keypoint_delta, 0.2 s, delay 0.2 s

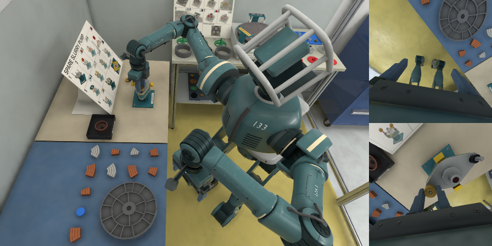R -151 747 783, 1 100 1, 38 -1 93, 29. L 62 642 273, 0 100 0, -61 0 79, 110. Base. Camera 889, 6 79 61, 100 -8 0

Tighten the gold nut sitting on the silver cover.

R499500499500500535500500461 L500500500
